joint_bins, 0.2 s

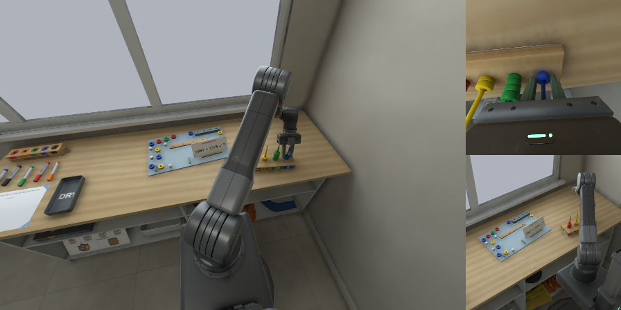R joints 36 69 59 -13 74 -24, 451 -425 53, -42 5 -91, -11 -99 0, 28. Torso joints 485. Base. Head -11 49. Camera -91 -18 764, 64 -13 -76, -20 -98 0

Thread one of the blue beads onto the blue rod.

128 129 128 128 127 128 97 128 128 128 128 128 128
